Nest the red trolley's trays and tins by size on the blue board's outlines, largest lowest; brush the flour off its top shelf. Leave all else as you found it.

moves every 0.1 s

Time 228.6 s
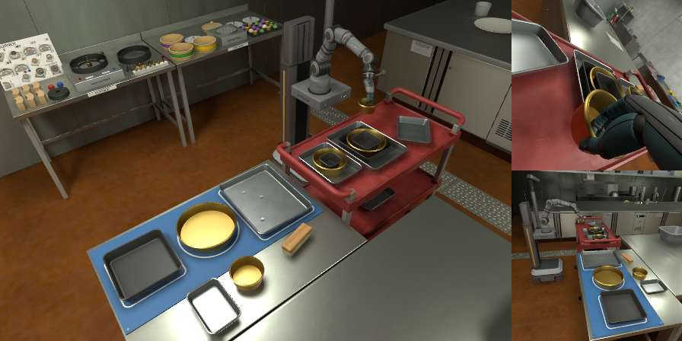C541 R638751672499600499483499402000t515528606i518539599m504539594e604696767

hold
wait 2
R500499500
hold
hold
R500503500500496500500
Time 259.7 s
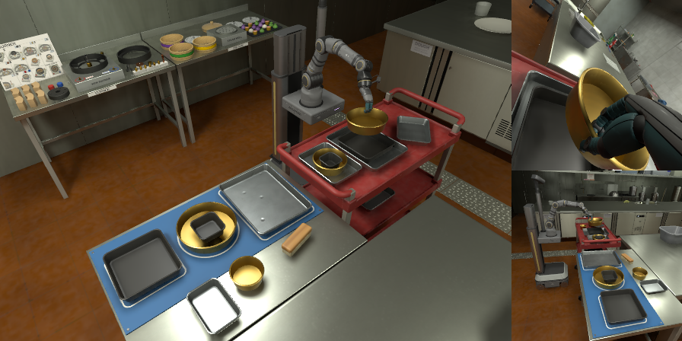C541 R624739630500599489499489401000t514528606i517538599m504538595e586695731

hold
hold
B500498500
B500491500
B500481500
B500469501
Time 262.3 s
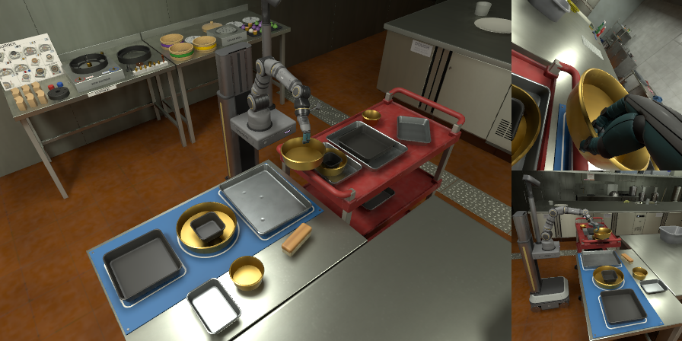C541 R545739573500599489500489401000t514528606i517538599m504538595e505695674

hold
R498499499
R489500496500496500500
R476500492501492501500
R458502485502486502500
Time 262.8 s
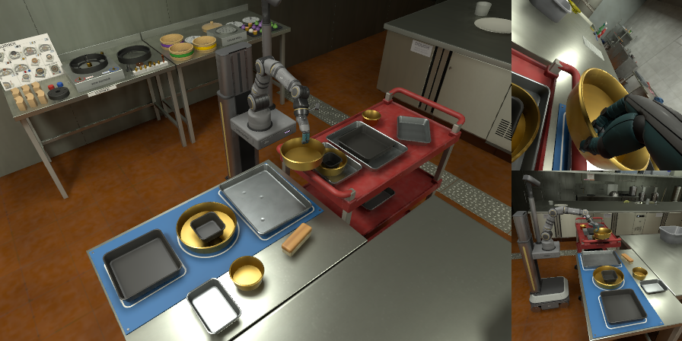C541 R543739573500599489503489401000t514528606i517538599m504538595e504695674

R443502480503482502500
R433503476504478502500
R427502475504477502500
R426502474504475502500
R425503474503475503500
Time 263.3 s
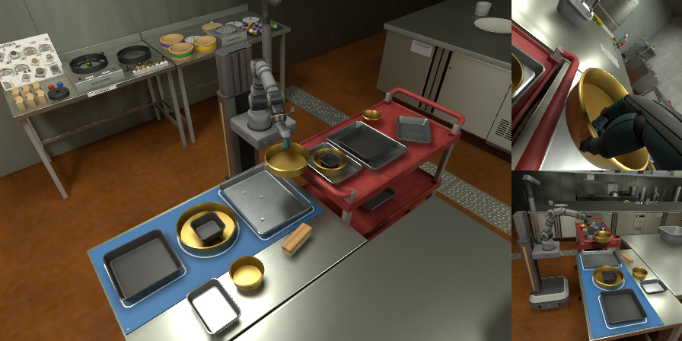C541 R520740566499600495528496404000t514528606i517538599m504538595e496696669

R425504474503475503500
R428508475503475502500
R439523479502479502500
R454541485502484501500
R472558491501490501500
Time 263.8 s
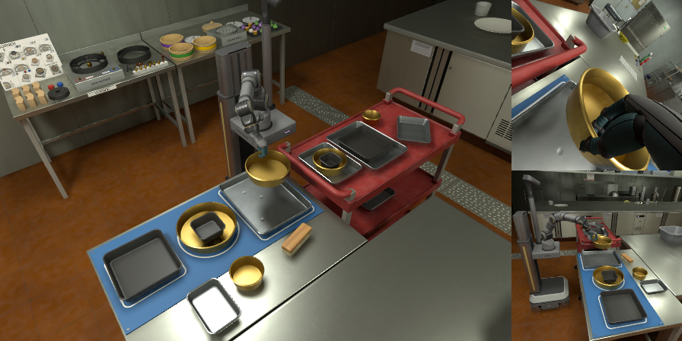C541 R494746558498600499555501416000t514528606i517538599m504538595e486704657

R486567496
R495564498
R499553500
R500535501
hold
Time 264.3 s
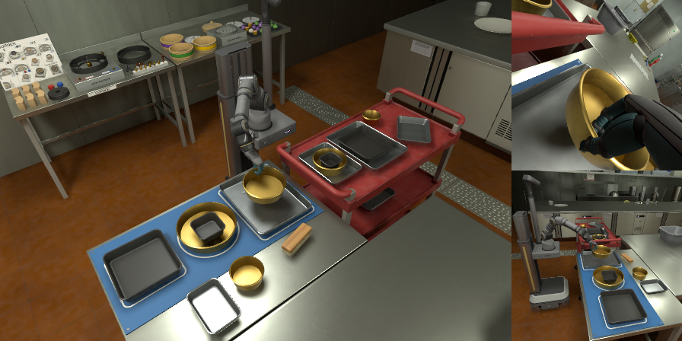C541 R491768557497600500559502419000t514528606i517538599m504538595e483707653

hold
hold
hold
hold
R499508500
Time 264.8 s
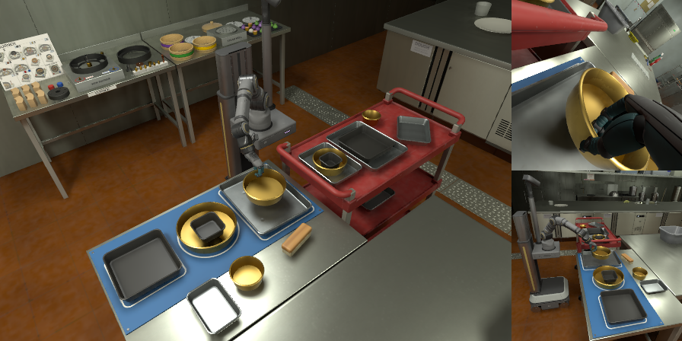C541 R491769557497600500558502419000t514528606i517538599m504538595e482707653

R498516500
R498524500
R498527500
R499528500
R500527500
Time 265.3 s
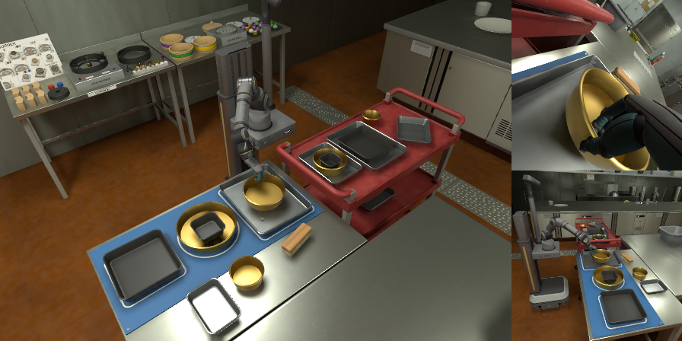C541 R490778557497600500558502419000t514528606i517538599m504538595e481709652

R500525500
R501522499
R501515499
hold
hold
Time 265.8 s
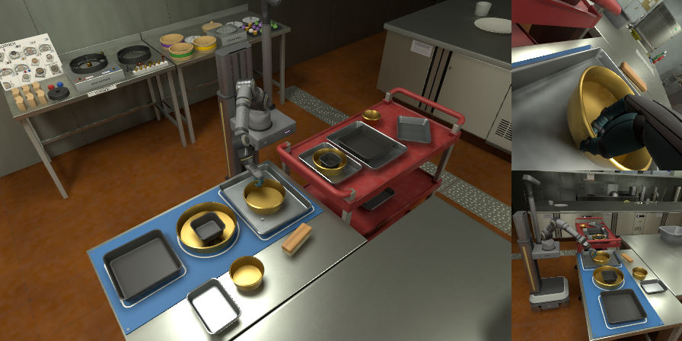C541 R490785557497600500558502419000t514528606i517538599m504537595e480711650

hold
R500500500500500501500t498508497i499492494m500492492
Rt499503499i500497498m500497497
R500499500t500499500i500501500m500501500
R500497500i500503501m500503502
R500489500t501500500i500503501m500503502
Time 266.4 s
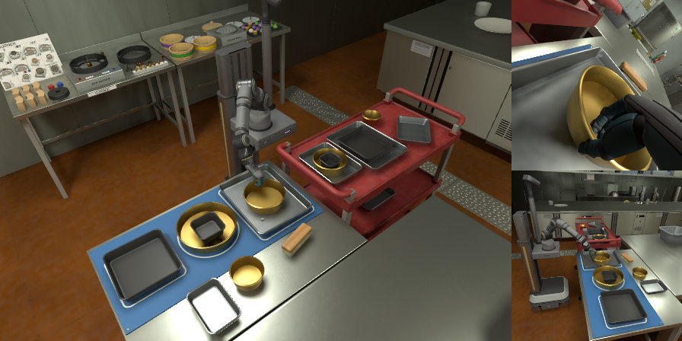C541 R490785557496600500558502419000t514525606i518538598m504537593e480711650

R500480500t500499500i500503501m500503502
R500469500t500494499i500508503m500508504
R500461500t499491498i500514505m500514507
R499450501500500499500t499495499i500514505m500514508
R498439503500500498500t499499499m499510506
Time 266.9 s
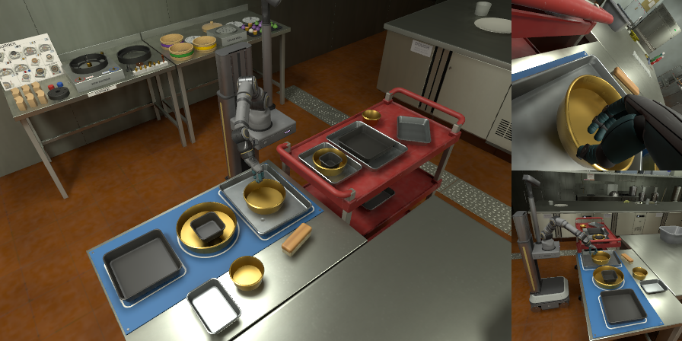C541 R490775557496600500558502419020t513519605i518552603m504550601e482708652

R497431504m499506504
R496428505500501497500i500502501
R496435505m500503501
R497447504i500501501
R498465503501500499500
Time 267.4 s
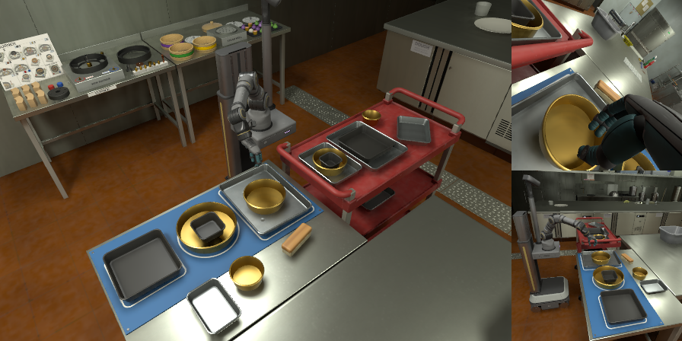C541 R489750559499600499558500418024t513520604i518557605m503557605e483705656

hold
hold
hold
R500499500
hold
R502500501
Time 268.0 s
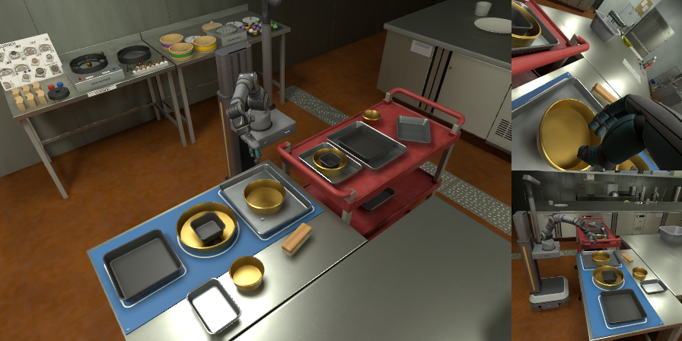C541 R489746559500600500558500419024t513520604i518557606m504558605e483705656

R510500506
R522500514499500499500
R539500524
R552501533498500499500
R562501539
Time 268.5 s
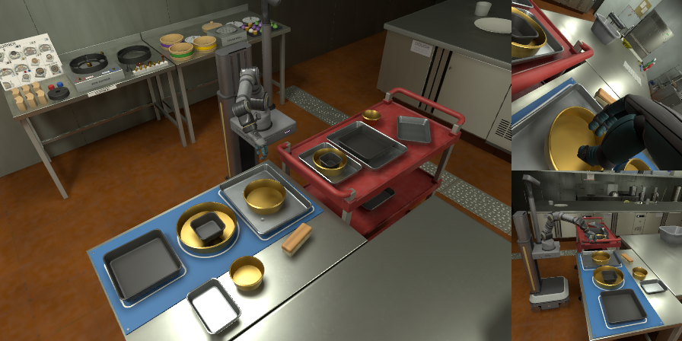C541 R495746563501600499558499418024t513520604i518557606m504558605e486700662

R566502542498500499500
R568502543
R568502543499500498500
R568502543499500498500
R568501544
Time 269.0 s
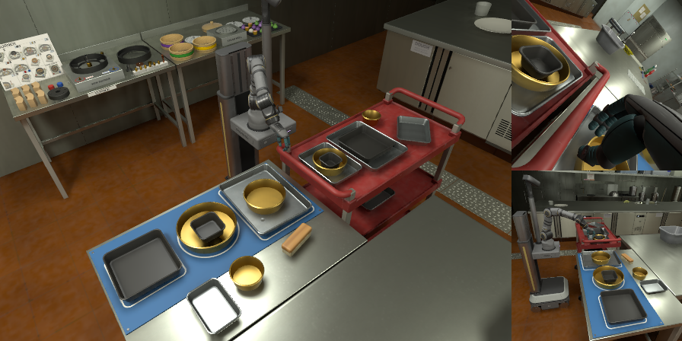C541 R520746578502600497558496418024t513520604i518557606m504558605e494693677

R568502544499500499500
R568502544499500499500
R568502543498500499500
R568501543
R568501543498500498500
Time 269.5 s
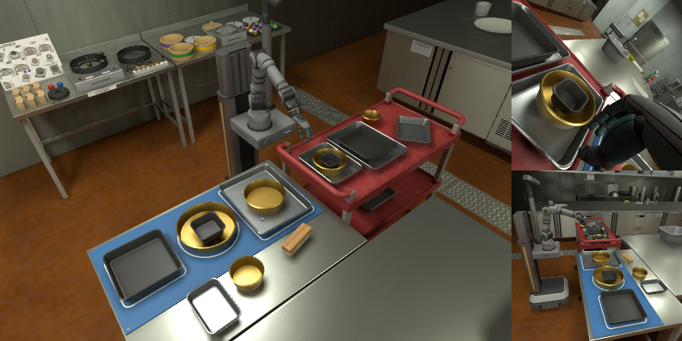C541 R549747594503600495557494418024t513520604i518557606m504558605e497691687

R568501543
R568502543
R568502543499500498500
R568504543
R568505543498501498500
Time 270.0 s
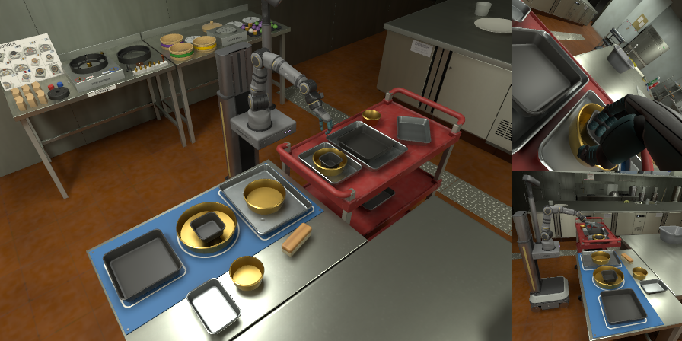C541 R574748609504600493557492419024t513520604i518557606m504558605e500691687

R567511542
R566516541
R565522540e531512475
R563525539
R555524534
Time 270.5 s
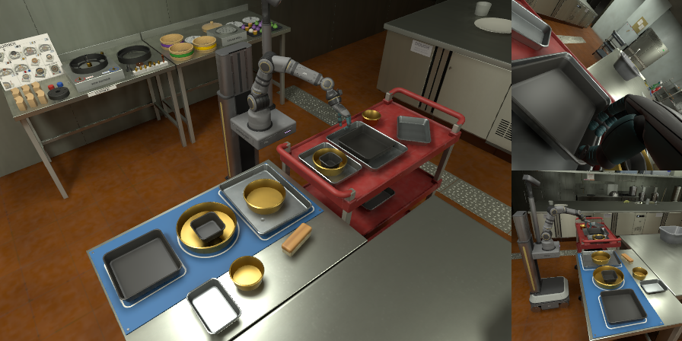C541 R600754624505600492557490418024t513520604i518557606m504558605e510694679

R544520528
R529513518
hold
R506503503
hold
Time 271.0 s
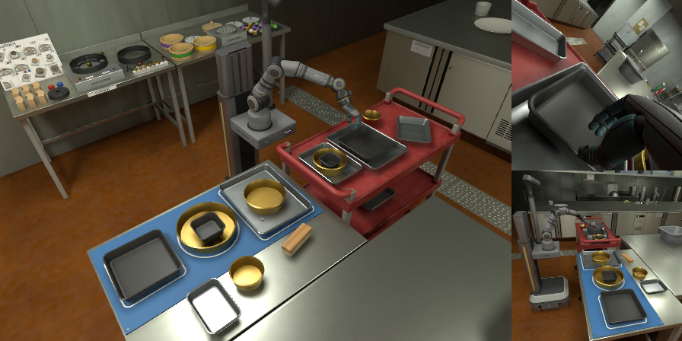C541 R612759631505599491556490418024t513520604i518557606m504558605e518698675

hold
hold
R495506498500499500500
R492513496500498500500
R491520496
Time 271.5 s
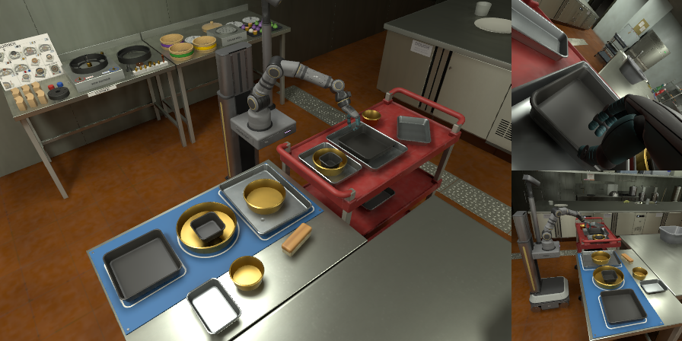C541 R611761631506599491557490419024t513520604i518557606m504558605e517698675

R494524496501498500500
R497524497
R500523496
R502521496
R503518495
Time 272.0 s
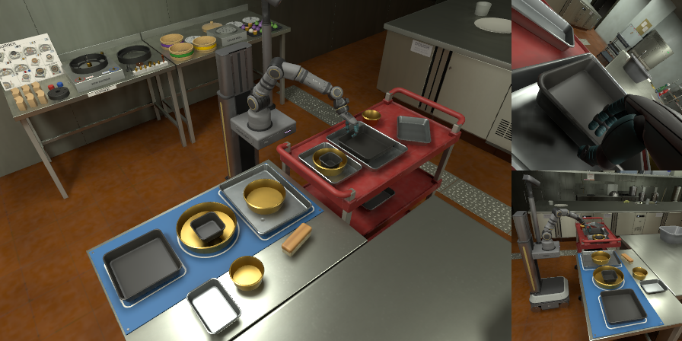C541 R610770629506600492558490419024t513520604i518557606m504558605e518699674

R502513497
hold
hold
hold
hold
Rt500507500i500494500m500495500
